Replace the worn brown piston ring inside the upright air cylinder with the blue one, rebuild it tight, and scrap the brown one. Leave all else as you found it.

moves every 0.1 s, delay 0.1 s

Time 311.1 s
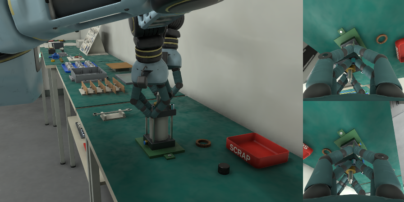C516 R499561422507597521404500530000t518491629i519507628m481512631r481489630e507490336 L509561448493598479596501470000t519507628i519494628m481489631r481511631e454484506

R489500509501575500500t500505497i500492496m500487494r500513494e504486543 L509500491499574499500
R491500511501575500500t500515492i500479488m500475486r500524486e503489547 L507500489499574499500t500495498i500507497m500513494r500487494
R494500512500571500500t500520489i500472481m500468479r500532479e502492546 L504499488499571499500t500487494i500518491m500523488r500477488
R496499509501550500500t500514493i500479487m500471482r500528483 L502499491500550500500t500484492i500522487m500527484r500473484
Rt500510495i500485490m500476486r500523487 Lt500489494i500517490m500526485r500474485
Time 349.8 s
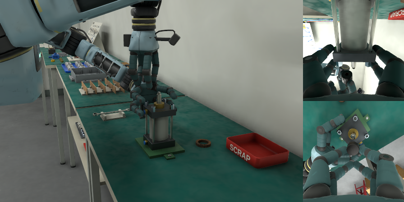C516 R495547438500600500472500404020t518481630i519517630m481505627r481494627e509485363 L503562437535507407594500535078t518545631i519451631m481454631r481544631e425529527

Lt500496500m500505500r500495500
L499499499500500499500t500496500m500505500r500495500
Lt500500499m500505500r500495500
Lt500501500m500505500r500495500
Lm500505500r500495500
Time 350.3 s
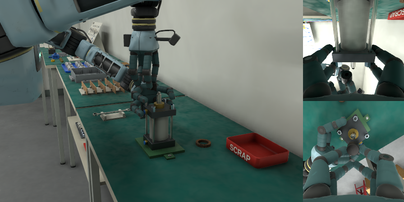C516 R495547438500600500472500404020t518481630i519517630m481505627r481494627e509485363 L503562437535507407593500536075t518541631i519450631m481461631r481537631e425529527

Lm500505500r500495500
Lm500505500r500495500
Lm500505500r500495500
Lm500505500r500495500
Lm500505500r500495500
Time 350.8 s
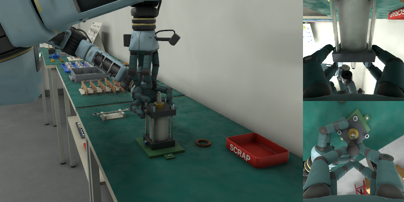C516 R495547438500600500472500404020t518481630i519517630m481505627r481494627e509485363 L503562437535507407594500535077t518542631i519450631m481468631r481530631e425529527

Lm500505500r500495500
Lm500505500r500495500
Rt501513495i499478489 Lm500506500r500495500
Ri499478489 Lm500506500r500495500
Ri499477489 Lm500506500r500495500
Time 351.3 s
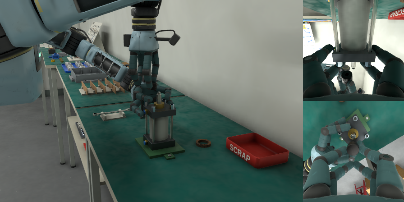C516 R495547438500600500472500404020t518481630i519517630m481505627r481494627e509485363 L503562437535507407594500535077t518542631i519450631m481475631r481523631e425529527

Lm500506500r500495500
Rt500515495i499477489m500489494r500511494 Lm500506500r500495500
Ri499476489 Lm500506500r500495500
Ri499476489 Lm500506500r500495500
Ri499476489 Lm500506500r500495500
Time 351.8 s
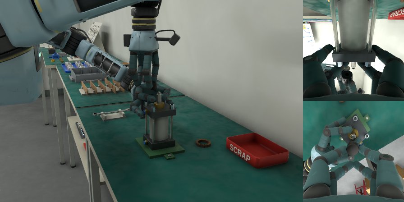C516 R495547438500600500472500404020t519481630i519517630m481505627r481494627e509485363 L503562437535507407594500535077t518542631i519450631m481483631r481516631e425529527

Ri499477489 Lm500506500r500495500
Ri499477489 Lm500506500r500497500
Lt500494500i500509501m500509496r500491496
Lt500482498i500528499m500524487r500476487
Lt500471494i500545492m500536474r500464475
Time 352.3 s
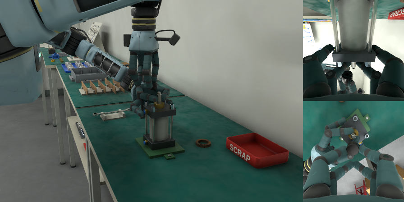C516 R495547438500600500472500404020t519481630i519517630m481505627r481494627e509485363 L503562437535507407594500535073t518541631i519451632m481489632r481512631e425529527

Lt500470492i500548489m500537471r500462472
Lt500471493m500537472
Lr500463473
hold
R499500499
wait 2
R502500498
R505500497
R509501496
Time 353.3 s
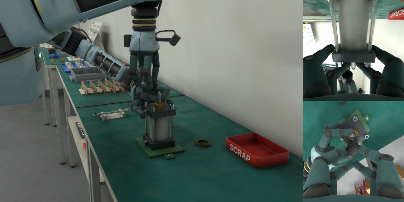C516 R495548438500600500472500404020t519481630i519517630m481505627r481494627e509485363 L503562437535507407594500535070t518539631i519453632m481490631r481511631e425529527

R511502495499500500500
R510504496
R507505497
R503505498
R501504499500504499500
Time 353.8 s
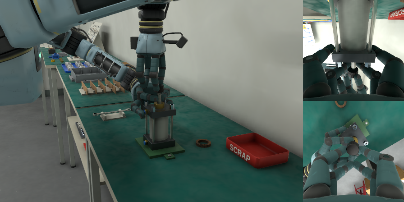C516 R499549436500600500472499404020t519481630i519517630m481505627r481494627e509486361 L503562437535507407594500535070t518539631i519453632m481490631r481511631e425529527

R501502502500524499500e499497503
R503501505500547499500 Li500546490m500536474r500463474
R506501507500565500500e496490509
R508501507500574500500
R510501505500576500500
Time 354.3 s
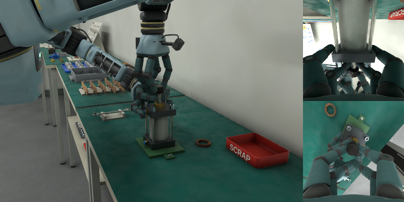C516 R500550439500600500428500430020t519481630i519516630m481505627r481494627e509485363 L503562437535507407594500535070t518539631i519453632m481490631r481511631e425529527

R511501503500577500500e497492504
R511501500500577500500e496490502
R512501497500577500500e496489500
R511500494500577500500e496489497
R510501492500577500500e496489496
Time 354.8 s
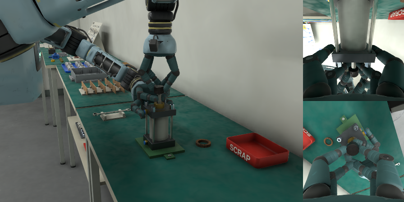C516 R505550440500600500405500532020t518481630i519517630m481505627r481494627e507481365 L503562437535507407594500535070t518539631i519453632m481490631r481511631e425529527

R508501490500577500500e495488494
R506501488500577500500t500514495m500490495r500510495e495488493
R504500487500576500500e494486493
R501500486500576499500e493485493
R498501486500576499500e492484494
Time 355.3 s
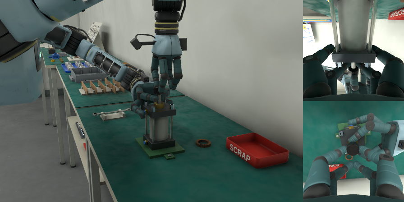C516 R509550436500600500485500599020t518481630i519517630m481505627r481494627e505476363 L503562437535507407594500535070t518539631i519453632m481490631r481511631e425529527

R496501486500577500500e491483495
R493501487500577500500e489481497
R491501489500577500500e487480500
R489500491500576500500e485479503
R488500493500576500500e484480506
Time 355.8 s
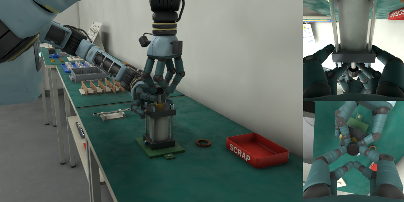C516 R507550432500600500581500558020t518481630i519517630m481505627r481494627e500468360 L503562437535507407594500535070t518539631i519453632m481490631r481511631e425529527

R487501496500576500500e489486506
R487501499500576500500e491490507
R487501502500576500500e494494507
R489500503500572500500e491492511
R492500503500551500500t500515495m500489494r500511494 Lr500464475
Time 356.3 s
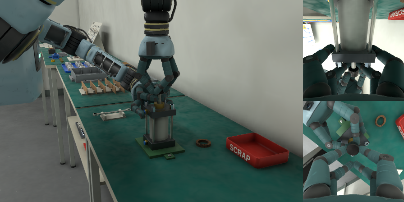C516 R502550431500600500589500454020t518481630i519517630m481505627r481494627e495461362 L503562437535507407594500535070t518539631i519453632m481490631r481511631e425529527

R496500501500528500500
hold
hold
hold
hold
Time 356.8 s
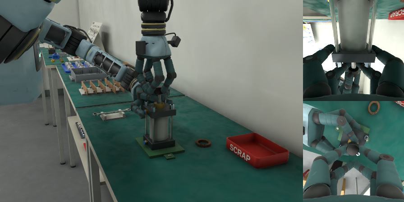C516 R501550432500600500568500427020t518480631i519517630m481506627r481494627e493459364 L503562437535507407594500535070t518539631i519453632m481490631r481511631e425529527

R499501499t500508498i500488496m500495498r500505498
Rt500501500i500501500m500499500r500499500
R498500499t500498500i500502500m500502500r500498500 Lm500535475
R499500499499501500500t500496500i500504500m500504500r500496500
R499500499500500500500t500494500i500505500m500512501r500490501
R500500499500495500500t500494500i500506501m500513503r500488503
R502500497500474500500t500499500i500504501m500512503r500488503
R505499496500452500500m500509502r500491502e514515490
